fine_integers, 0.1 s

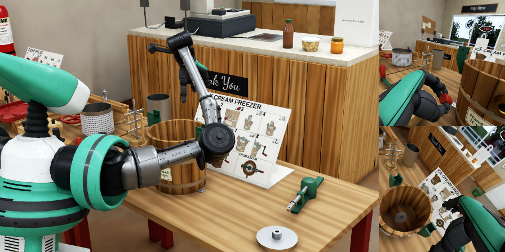R 554 -268 381, 0 0 -100, 100 0 0, 96, tips 15 -12 123, 21 106 124, 4 106 125, -13 107 122, -28 104 102. L 542 -25 139, 56 -59 -58, -83 -47 -31, 16, tips 14 -31 124, 24 -61 126, 6 -62 125, -10 -43 56, -22 -41 51. Base. Camera -833 -805 846, 87 34 -36, 35 -94 -4
55417,-26847,38124,-22213,-22198,13,9600,1492,-1201,12307,2112,10563,12425,394,10631,12533,-1256,10666,12163,-2816,10434,10224,54220,-2460,13916,21727,-14964,13216,1570,1420,-3073,12416,2383,-6133,12585,649,-6154,12473,-1004,-4325,5592,-2190,-4149,5116,0,0,0

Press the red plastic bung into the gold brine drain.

55420,-26839,38153,-22220,-22201,7,9600,1492,-1200,12307,2112,10562,12425,393,10631,12533,-1256,10666,12164,-2816,10434,10224,52245,-4207,14692,21124,-12608,15404,58,1732,-4997,11808,2218,-4949,12159,615,-5440,12248,-1020,-4301,5551,-2124,-4061,5143,4,0,0
